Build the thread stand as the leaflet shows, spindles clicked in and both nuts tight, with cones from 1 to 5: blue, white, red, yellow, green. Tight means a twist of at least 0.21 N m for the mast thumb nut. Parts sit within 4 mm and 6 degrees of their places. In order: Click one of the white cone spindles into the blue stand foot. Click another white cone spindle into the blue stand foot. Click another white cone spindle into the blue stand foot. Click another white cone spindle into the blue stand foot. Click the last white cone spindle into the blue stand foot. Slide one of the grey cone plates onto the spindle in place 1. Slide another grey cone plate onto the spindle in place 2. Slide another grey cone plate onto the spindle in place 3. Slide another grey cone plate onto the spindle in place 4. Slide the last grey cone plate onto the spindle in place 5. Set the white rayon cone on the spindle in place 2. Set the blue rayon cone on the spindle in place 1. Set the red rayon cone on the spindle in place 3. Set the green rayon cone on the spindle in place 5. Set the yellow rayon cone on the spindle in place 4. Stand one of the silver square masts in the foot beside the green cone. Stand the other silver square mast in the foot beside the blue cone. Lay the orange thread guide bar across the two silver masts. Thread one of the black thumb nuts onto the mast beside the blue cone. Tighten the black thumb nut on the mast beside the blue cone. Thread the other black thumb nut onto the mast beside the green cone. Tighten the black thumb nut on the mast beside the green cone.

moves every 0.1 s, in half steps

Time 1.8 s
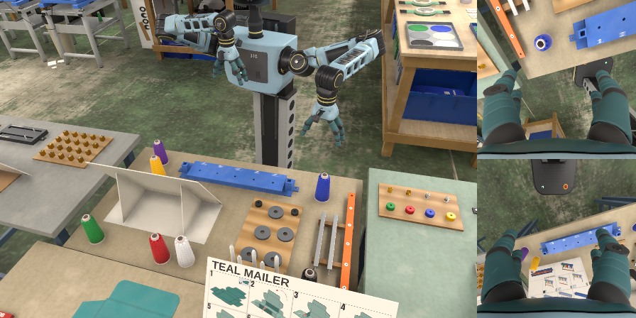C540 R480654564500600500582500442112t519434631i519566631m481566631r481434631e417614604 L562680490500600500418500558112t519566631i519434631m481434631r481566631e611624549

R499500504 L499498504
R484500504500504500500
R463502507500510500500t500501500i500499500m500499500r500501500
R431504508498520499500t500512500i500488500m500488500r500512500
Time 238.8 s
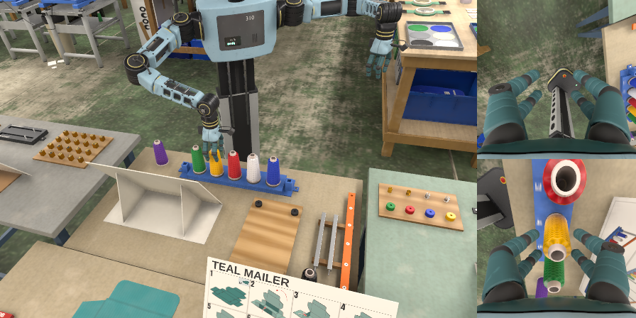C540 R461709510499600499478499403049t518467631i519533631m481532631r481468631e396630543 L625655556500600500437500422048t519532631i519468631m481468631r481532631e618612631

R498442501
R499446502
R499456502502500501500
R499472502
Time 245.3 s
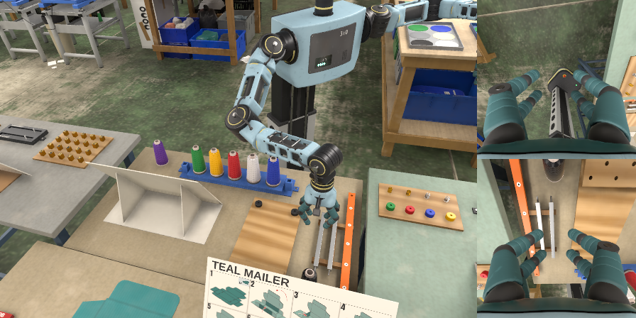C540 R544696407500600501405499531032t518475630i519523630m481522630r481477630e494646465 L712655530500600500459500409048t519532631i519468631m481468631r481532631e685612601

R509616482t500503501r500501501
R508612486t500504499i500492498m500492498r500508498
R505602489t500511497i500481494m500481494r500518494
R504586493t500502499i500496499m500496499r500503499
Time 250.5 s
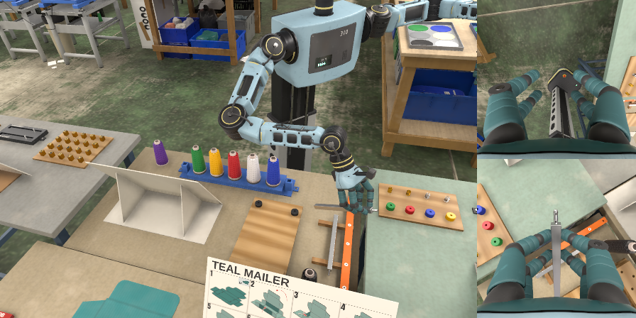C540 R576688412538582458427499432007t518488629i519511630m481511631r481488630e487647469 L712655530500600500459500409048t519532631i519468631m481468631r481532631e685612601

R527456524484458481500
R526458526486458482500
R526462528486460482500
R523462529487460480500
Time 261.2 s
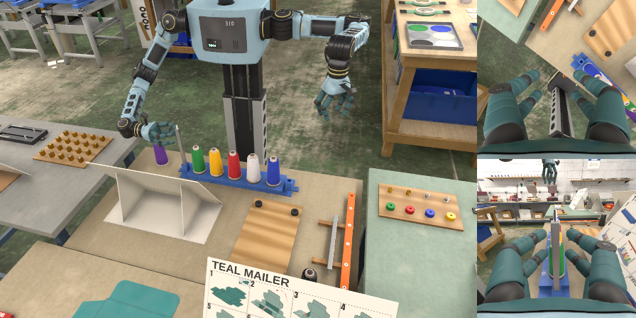C540 R419693523595500469469500405028t518478631i519522631m481522631r481478631e380666611 L568655487500600500407500464048t519532631i519468631m481468631r481532631e599612557

R422456537501516504500
R413442545502522507500
R409436552504526509500
R404434555505524512500
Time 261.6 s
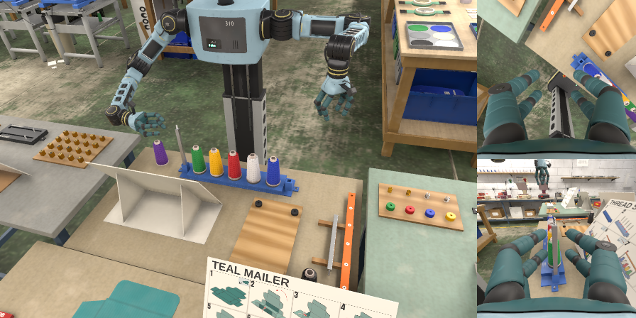C540 R405684529591505458458500409028t518478631i519522631m481522631r481478631e371659624 L568655488500600500407500464048t519532631i519468631m481468631r481532631e599612557

R404436555507522512500e472444581
R402438556509518513500e485456571
R402442556509516513500e497468565
R399446560508516515500e497464557
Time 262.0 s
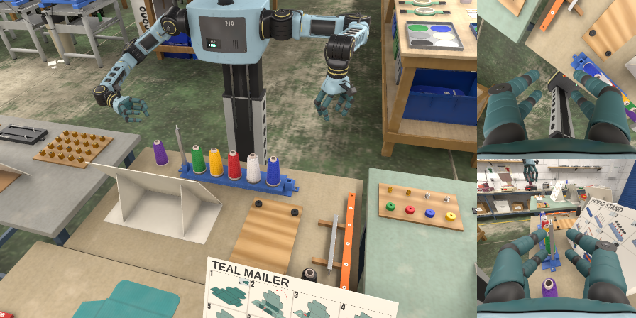C540 R388674538584515448447500415028t518478631i519522631m481522631r481478631e367649637 L568655488500600500407500464048t519532631i519468631m481468631r481532631e599612556

R396448561508516515500
R398450564508514515500
R398452564511514513500
R397456566511512513500
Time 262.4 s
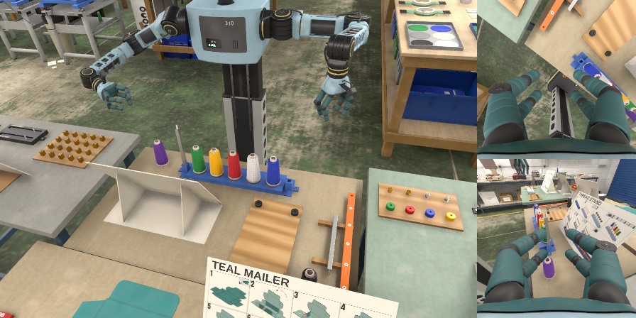C540 R370665549577525441440499420028t518478631i519522631m481522631r481478631e367642646 L567655488500600500407500464048t519532631i519468631m481468631r481532631e599612556

R399458566511514513500
R401464568511514513500
R407468570511514511500e499478518
R418476567510514509500e498480514
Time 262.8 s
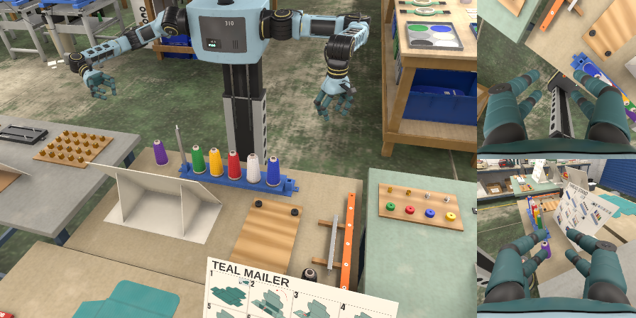C540 R352659560569535437433499426028t518478631i519522631m481522631r481478631e367639650 L567655488500600500407500464048t519532631i519468631m481468631r481532631e599612556

R435484555508512508500
R461492537
R483498518503504503500
hold
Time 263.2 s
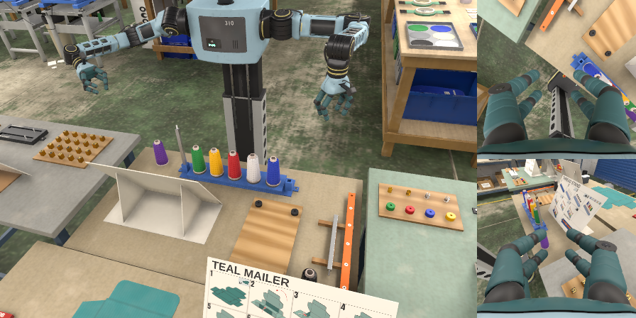C540 R344657567565540435429499429028t518478631i519522631m481522631r481478631e367637651 L567655488500600500407500464048t519532631i519468631m481468631r481532631e599612556

R499500502
hold
hold
B500506494
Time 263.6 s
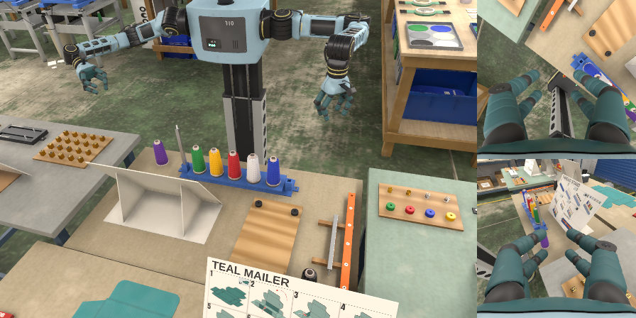C540 R344657567564540435429500430028t518478631i519522631m481522631r481478631e367637651 L567655487500600500407500464048t519532631i519468631m481468631r481532631e599612556

B500515485
B501527473
B502537463
B503547453
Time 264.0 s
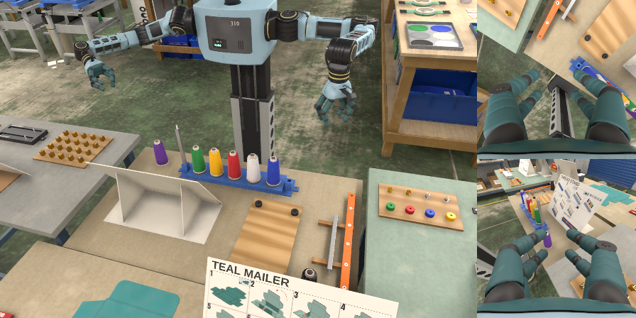C540 R351658575559540430423500436028t518478631i519522631m481522631r481478631e379637656 L567655477500600500404500473048t519532631i519468631m481468631r481532631e603612545

B503555445
B504560439
B504563436
B504565435
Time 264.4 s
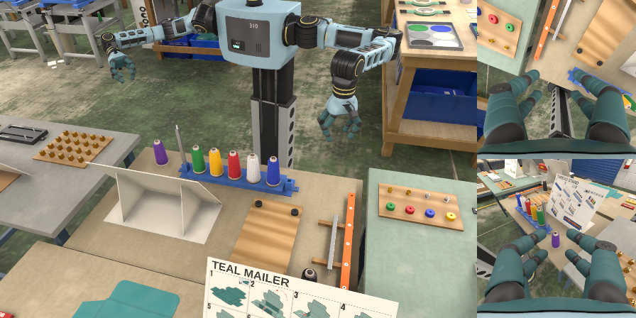C540 R369657589545540420413500450028t518478631i519522631m481522631r481478631e409637664 L564655455500600500401500490048t519532631i519468631m481468631r481532631e611612517

B504565435
R502498501 B505562438
B504556443
B503550450
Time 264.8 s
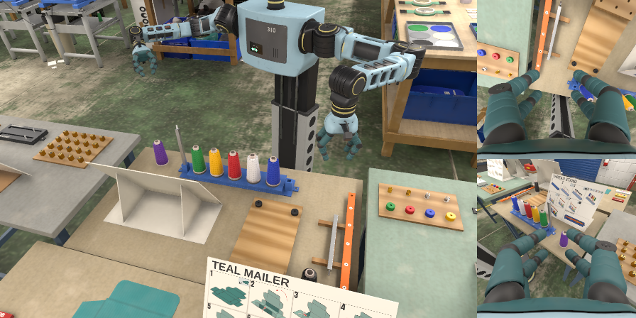C540 R389657599531540414406499466028t518478631i519522631m481522631r481478631e442637666 L558655433500600500400500507048t519532631i519468631m481468631r481532631e615612485

B502541458
B501532468
B501520479
B500509490
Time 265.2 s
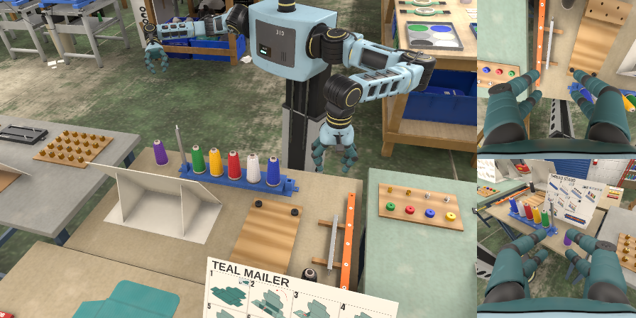C540 R399657603523540411403499474028t518478631i519522631m481522631r481478631e460637665 L553655423500600500401500516048t519532631i519468631m481468631r481532631e614612468

hold
hold
hold
hold
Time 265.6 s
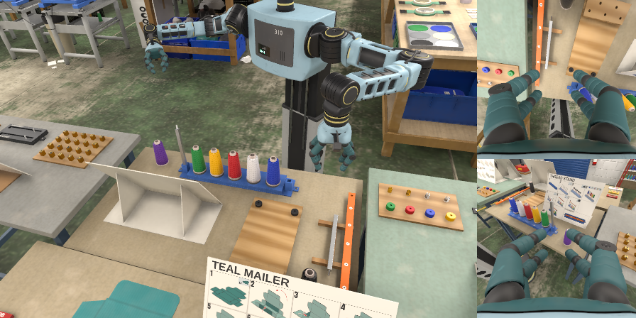C540 R398657605523540411403500474028t518478631i519522631m481522631r481478631e461637666 L552655424500600500401500516048t519532631i519468631m481468631r481532631e614612468

hold
hold
hold
hold
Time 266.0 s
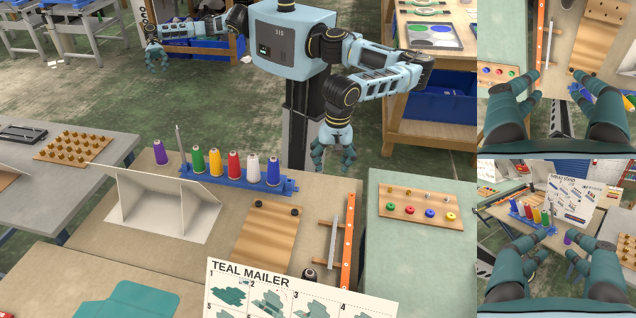C540 R398657604523540411403500474028t518478631i519522631m481522631r481478631e461637666 L553655424500600500401500516048t519532631i519468631m481468631r481532631e614612468

L500518494500502500500t500495500i500505500m500505500r500495500
L501542482500504500500i500510500
L500572469500508500500t500495500i500506500m500505500r500495500
L502594461499508502500t500495500i500505500m500505500r500495500
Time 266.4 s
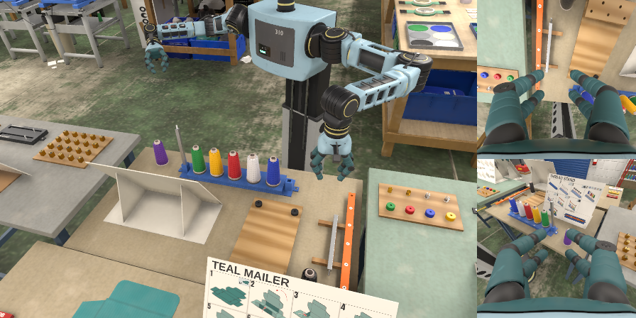C540 R398657604523540411403500474028t518478631i519522631m481522631r481478631e461637666 L552663420501600501402500519036t519527631i519474631m481473631r481528631e613613467

L503608459499508502500t500495500i500504500m500506500r500494500
L505614460498506501500t500498499m500503499r500497499
L507616460498506501500t500492498i500513497m500513497r500487497
L508616461498506501500t500496499i500505499m500506499r500494499
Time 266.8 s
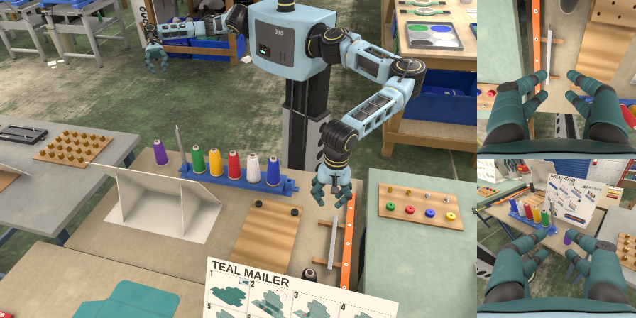C540 R398657604523540411403500474028t518478631i519522631m481522631r481478631e461637666 L553683413500600501403500522023t519521630i519482630m481481630r481520630e609616464

L508618461498506501500t500492498i500511496m500512496r500488496
L508618461498506501500t500503501i500495501m500496501r500504501
L510618461496506501500i500494502
L512616464496506501500
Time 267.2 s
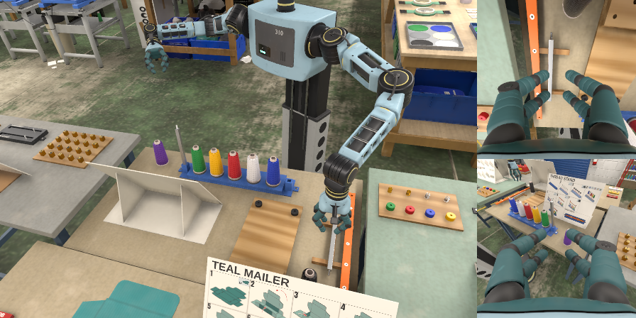C540 R398657604523540411403500474028t518478631i519522631m481522631r481478631e461637666 L554703406500600501403500526024t519521631i519481630m481481630r481520630e602622461

L513610466496506499500m500496501
L512602470498508499500
L510586478
L508570486498504501500
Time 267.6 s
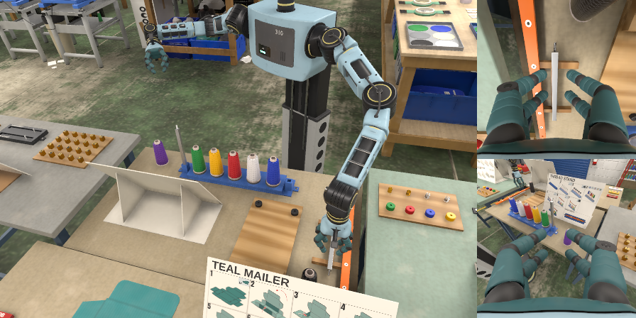C540 R398657604523540411403500474028t518478631i519522631m481522631r481478631e461637666 L556720401500600501404500529028t519522631i519478631m481479631r481522631e592631459

L506548493496502501500
L503532497
L502518501
hold
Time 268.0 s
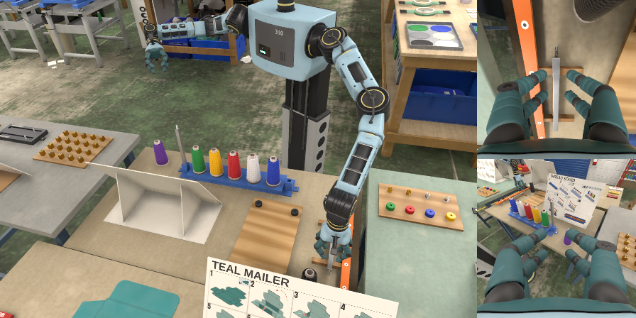C540 R398657604523540411403500474028t518478631i519522631m481522631r481478631e461637666 L556726400500600500405500530028t519522631i519478631m481479631r481522631e589635460

hold
hold
L502512501
L504524501
L504538501
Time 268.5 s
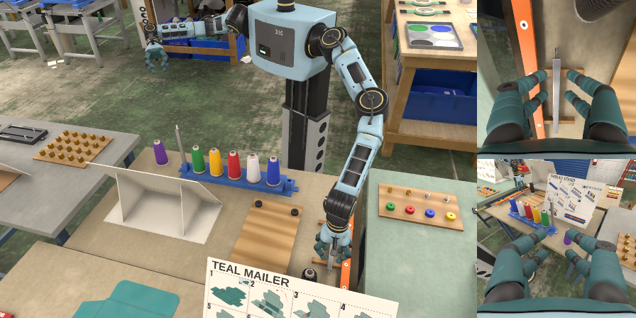C540 R398657604523540411403500474028t518478631i519522631m481522631r481478631e461637666 L556728400500600500405500530028t519522631i519478631m481479631r481522631e588636460

L502544501
L502540501
L502530501t500496500i500505500m500504500r500496500
L502516501500502500500
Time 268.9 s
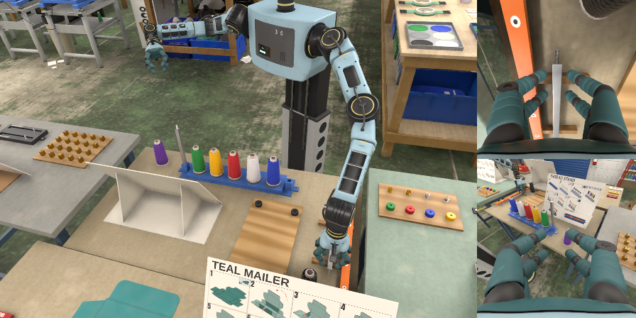C540 R398657604523540411403500474028t518478631i519522631m481522631r481478631e461637666 L557735400500600500405500530026t519522631i519479631m481479631r481521631e583640461

Lt500496500i500506500m500504500r500496500
Lt500496500i500506500m500504500r500496500
Lt500496500i500505500m500504500r500496500
Lt500496500i500506499m500504500r500496500
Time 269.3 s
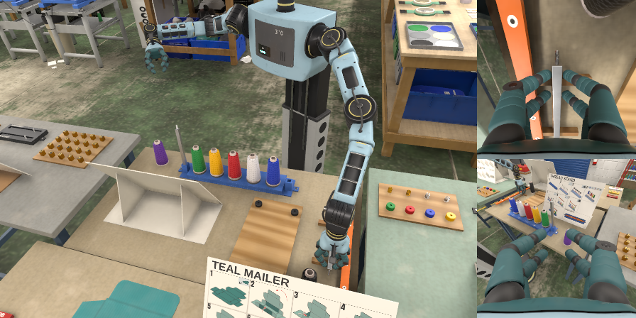C540 R398657604523540411403500474028t518478631i519522631m481522631r481478631e461637666 L557736400500600500405500531014t519516631i519486631m481484631r481516631e581641461

Lt500496500i500506499m500504500r500496500
Lt500498500i500501499m500504500r500501500
Lt500501500m500504500r500501500
Lt500495498i500508497m500506498r500493498
Lt500485493i500523489m500520490r500478490
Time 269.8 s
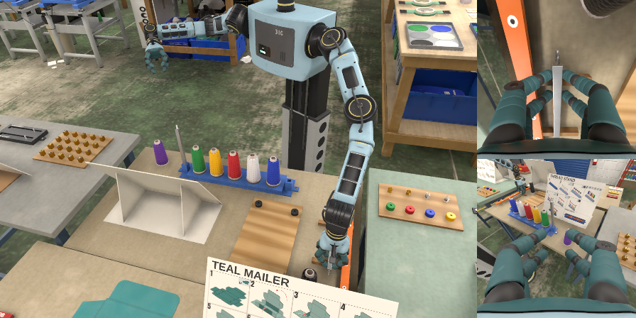C540 R398657604523540411403500474028t518478631i519522631m481522631r481478631e461637666 L557736400500600500405500531010t519514631i519488631m481488631r481515631e581641461

Lt500476487i500534479m500531480r500466480
Lt500475486i500536476m500534477r500464477
L501486502t500476487
L501472502
